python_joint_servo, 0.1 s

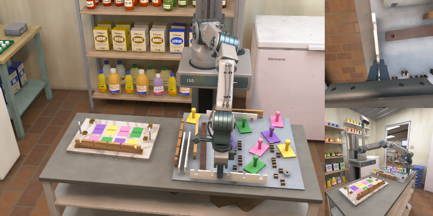R joints -15 72 -20 47 21 64 88, 754 91 45, 0 1 -100, -100 0 0, 5. Torso joints 421. Base. Camera 1835 69 1009, -83 -14 -54, -14 99 -3
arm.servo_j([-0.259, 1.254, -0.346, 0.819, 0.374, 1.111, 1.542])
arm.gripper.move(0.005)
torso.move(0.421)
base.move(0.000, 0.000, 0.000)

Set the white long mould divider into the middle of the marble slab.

arm.servo_j([-0.257, 1.193, -0.351, 0.858, 0.367, 1.135, 1.530])
arm.gripper.move(0.000)
